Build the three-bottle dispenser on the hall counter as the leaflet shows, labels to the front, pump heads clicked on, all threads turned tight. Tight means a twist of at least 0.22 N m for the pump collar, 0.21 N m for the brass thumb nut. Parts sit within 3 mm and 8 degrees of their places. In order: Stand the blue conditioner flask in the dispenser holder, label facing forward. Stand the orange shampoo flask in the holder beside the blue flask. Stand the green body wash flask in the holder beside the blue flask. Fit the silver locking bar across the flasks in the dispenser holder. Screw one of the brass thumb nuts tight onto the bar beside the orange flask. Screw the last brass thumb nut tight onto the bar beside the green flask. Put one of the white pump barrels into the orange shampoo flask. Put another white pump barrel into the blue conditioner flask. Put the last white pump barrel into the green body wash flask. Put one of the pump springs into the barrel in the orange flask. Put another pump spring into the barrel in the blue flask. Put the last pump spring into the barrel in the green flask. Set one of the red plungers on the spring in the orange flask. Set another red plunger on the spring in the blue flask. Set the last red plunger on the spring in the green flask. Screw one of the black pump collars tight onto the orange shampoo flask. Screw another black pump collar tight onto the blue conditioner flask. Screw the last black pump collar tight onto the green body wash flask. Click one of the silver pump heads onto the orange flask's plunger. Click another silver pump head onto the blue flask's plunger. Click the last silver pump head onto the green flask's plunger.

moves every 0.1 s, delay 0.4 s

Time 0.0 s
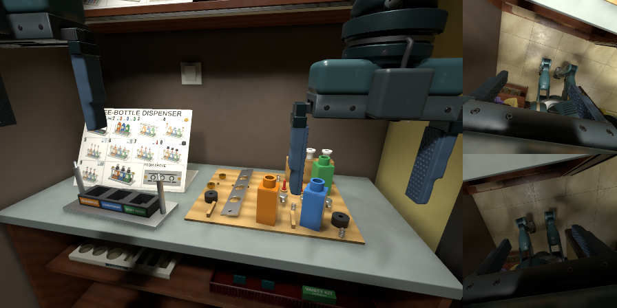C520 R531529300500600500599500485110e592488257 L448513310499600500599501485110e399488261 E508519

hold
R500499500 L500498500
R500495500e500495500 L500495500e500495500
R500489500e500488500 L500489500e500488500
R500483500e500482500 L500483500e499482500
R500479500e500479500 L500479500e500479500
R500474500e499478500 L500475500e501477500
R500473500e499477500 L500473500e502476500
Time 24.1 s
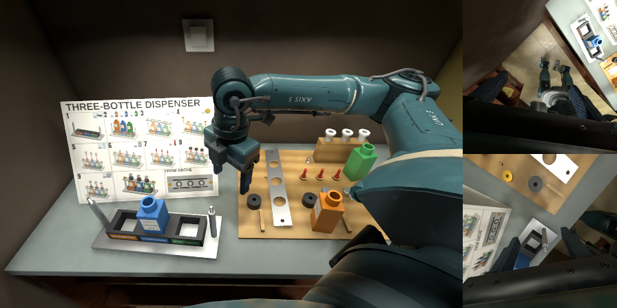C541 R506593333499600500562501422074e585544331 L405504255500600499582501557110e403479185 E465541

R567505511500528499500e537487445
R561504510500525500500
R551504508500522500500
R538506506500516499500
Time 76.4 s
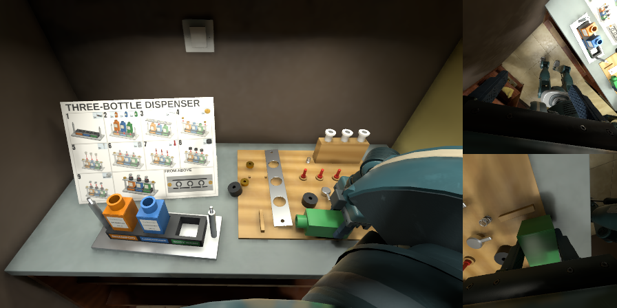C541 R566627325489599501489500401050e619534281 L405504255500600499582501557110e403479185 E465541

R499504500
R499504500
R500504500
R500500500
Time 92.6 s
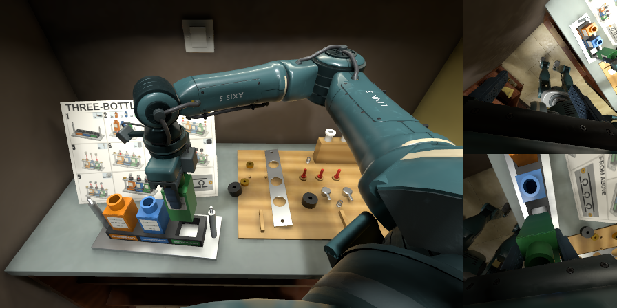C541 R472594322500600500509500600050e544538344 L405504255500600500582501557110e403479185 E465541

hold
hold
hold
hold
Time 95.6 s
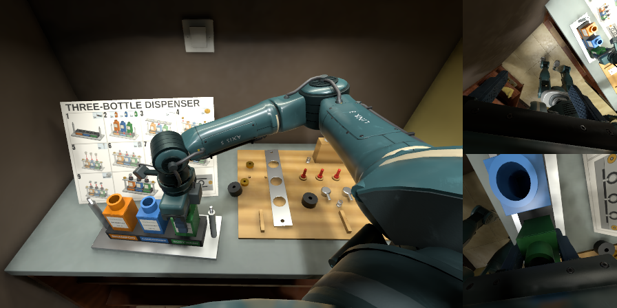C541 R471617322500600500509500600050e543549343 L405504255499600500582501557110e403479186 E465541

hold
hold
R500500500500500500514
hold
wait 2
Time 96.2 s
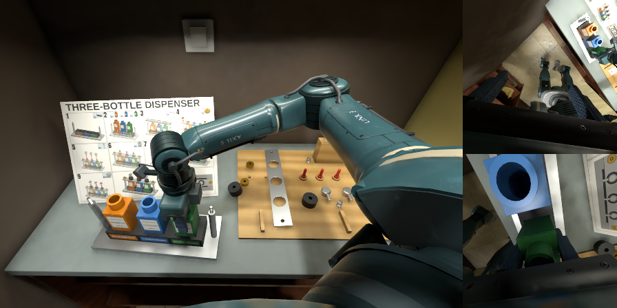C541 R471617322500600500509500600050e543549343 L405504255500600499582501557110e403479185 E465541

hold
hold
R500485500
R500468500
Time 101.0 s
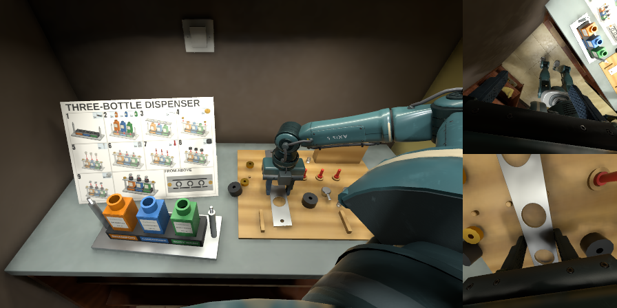C541 R535634357500600500600500496050e595547324 L405504255500600499582501557110e403479185 E465541

R463443488501517502500e490492510
R456447486501520503500e483491515
R450456483501524503500e474493521
R445464481501527503500e466494525
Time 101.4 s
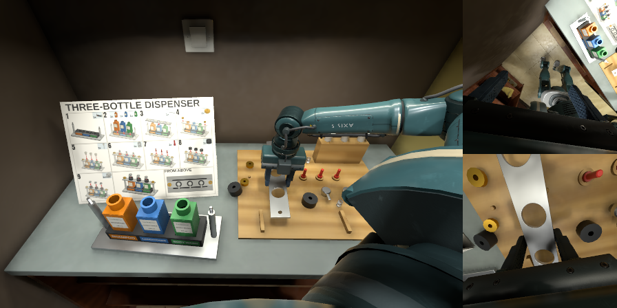C541 R530617356498600500599502487050e596544323 L405504255500600499582501557110e403479185 E465541

R439475480501529503500e456496528
R437483480502530503500e448496528
R434491478502532503500e440497526
R435496478503532503500e436498521
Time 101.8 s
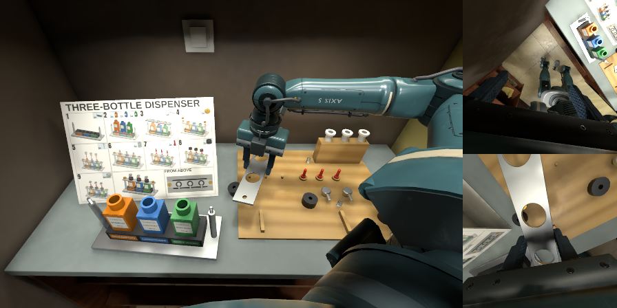C541 R510598349495600502589505454050e586541331 L405504255499600499582501557110e403479185 E465541

R435499478503533503500e432500516
R434500478503533503500e428499509
R435499478503532503500
R438499479504531502500
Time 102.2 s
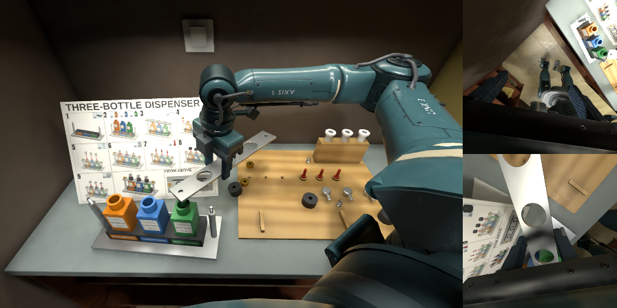C541 R487594341494600506565509425050e569540339 L405504255499600499582501557110e403479185 E465541

R445500481503528501500
R454502484503523501500
R468506489502517501500
R481508493501510500500
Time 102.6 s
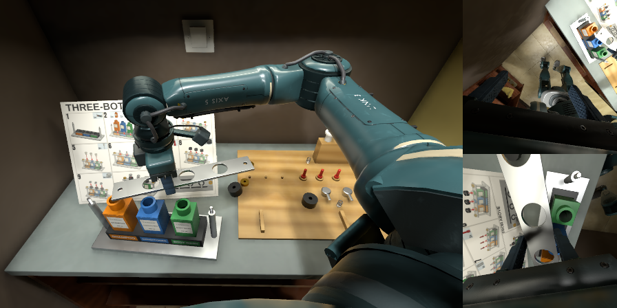C541 R457594330496599513518514403050e532539343 L405505255499600499582501557110e403479185 E465541

R491506497501505500500
hold
hold
hold
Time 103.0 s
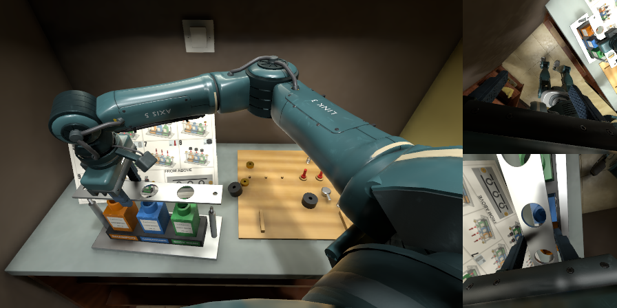C541 R442596325500599516493516402050e515540338 L405505255500600499582501557110e403479185 E465541

hold
R501500500
R501502500500500499500
R501504499
R500505499500500499500
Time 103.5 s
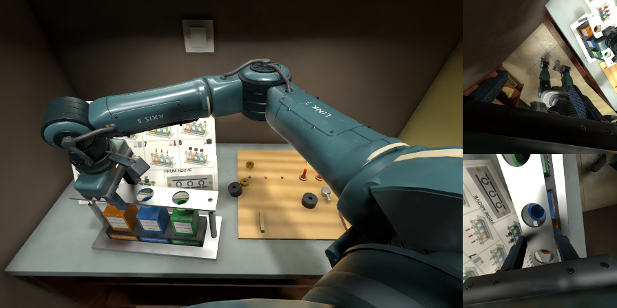C541 R441596325500598517491517402050e514541338 L405505255500600499582501557110e403479185 E465541

R500505499500500499500
R500505499
R501506500
R501506500
R501504500
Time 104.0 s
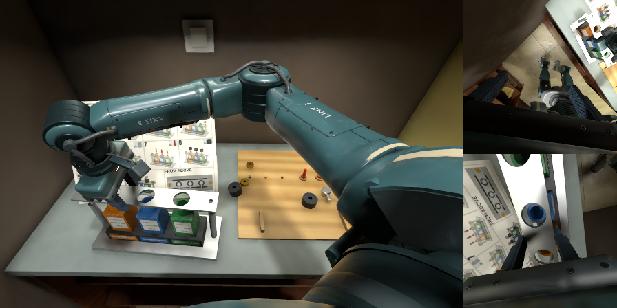C541 R441598325501598517491517402050e513541337 L405505255500600499582501557110e403479185 E465541

R500503500
R500503500
R500503500
R500504500
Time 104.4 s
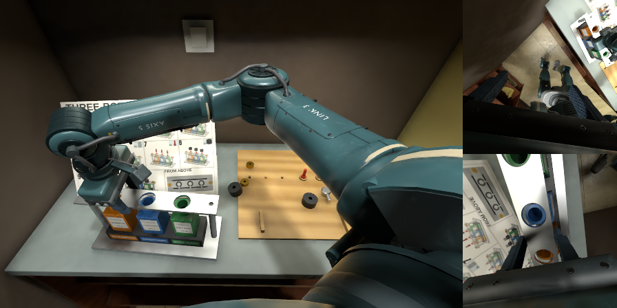C541 R442601325501598517491517402050e513543337 L405505255500600499582501557110e403479185 E465541

R500506500
R500499500
hold
hold
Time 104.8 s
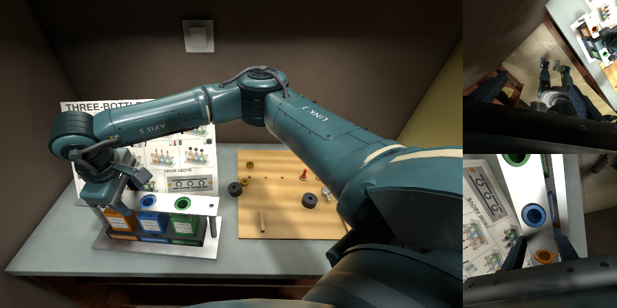C541 R441602325501598517491517402050e513543337 L405505255500600500582501557110e403479185 E465541

hold
hold
hold
hold
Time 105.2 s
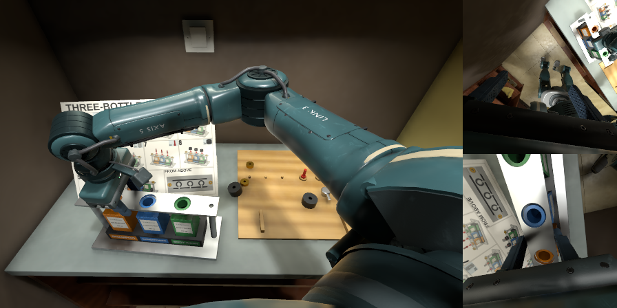C541 R442602325501598517491517402050e513543337 L405505255500600499582501557110e403479185 E465541

R500497500
R500494500
R500494500
hold
R500501499500499499500
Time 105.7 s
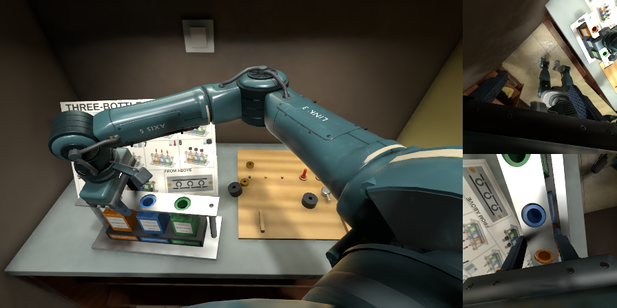C541 R442602325501598517491517402050e513543337 L405505255500600499582501557110e403479185 E465541

R499503499
R500504500
R500503500
R500503500
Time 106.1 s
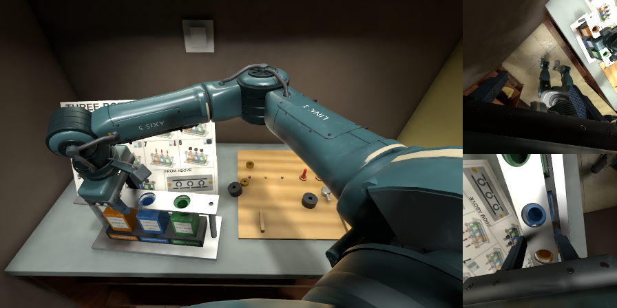C541 R441600325501598517491517402050e513543337 L405505255500600499582501557110e403479185 E465541

R500504500
R500505500
R500506500
R500506499
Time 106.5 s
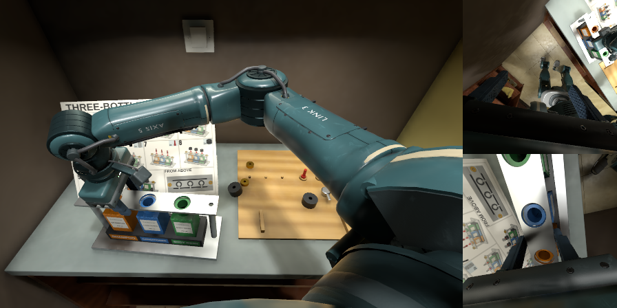C541 R441602325502598517492517402050e513543337 L405505255500600499582501557110e403479185 E465541

R500506499
R501505499
R501505500
R500505500
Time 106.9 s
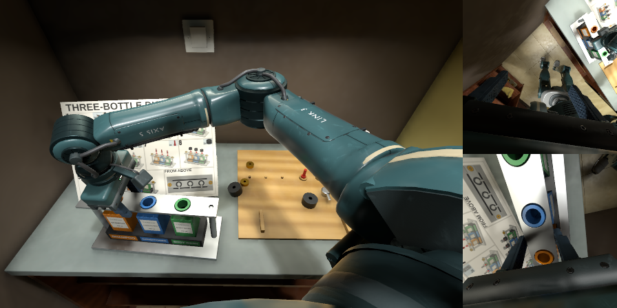C541 R441604325502598517492517402050e513545337 L405505255500600499582501557110e403479185 E465541

R500506500
R500505499
R500499500
hold
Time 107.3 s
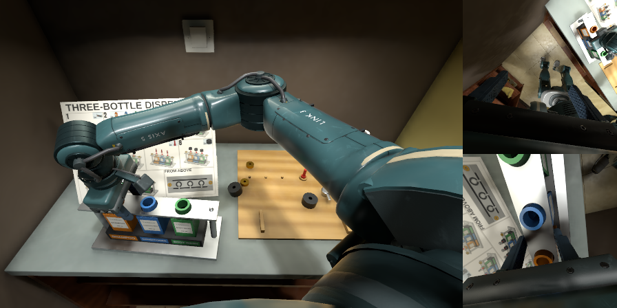C541 R441607325502598517492517402050e513546337 L405505255500600499582501557110e403479185 E465541

hold
hold
hold
hold
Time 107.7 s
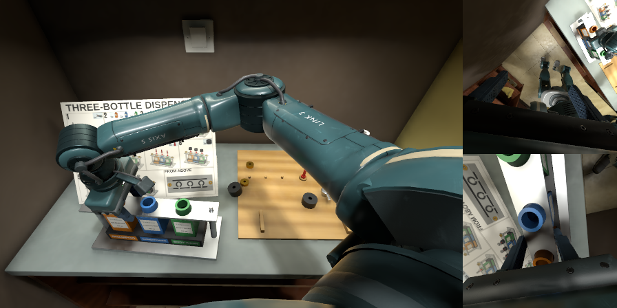C541 R441607325502598517492517402050e512546337 L405505255500600499582501557110e403479185 E465541

R500500500500500500517
hold
hold
hold
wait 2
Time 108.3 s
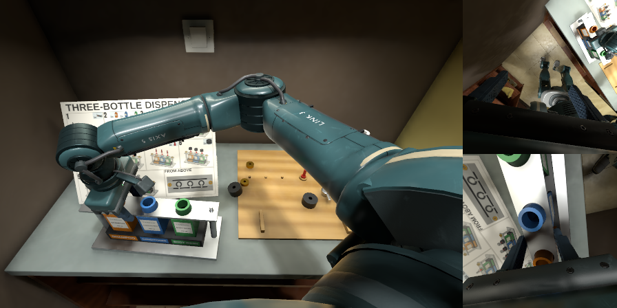C541 R441607325501598517492517402057e513546337 L405505255500600499582501557110e403479185 E465541

R500486500
R502471501500499500500
R510458508500493500500
R520456517499486500472
R533464529497478500500
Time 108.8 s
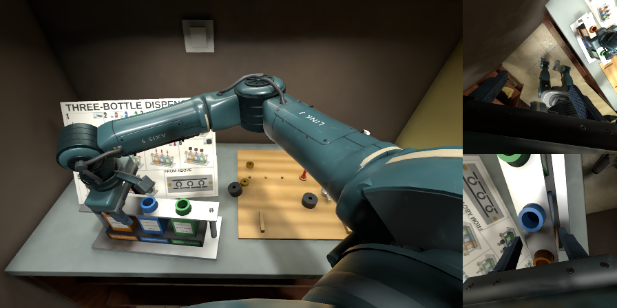C541 R441607325502598517492517402067e513545337 L405505255500600499582501557110e403479185 E465541

R542476536497471499500
R548485540497468499500
R548488540497467498500
R549489541497466498500
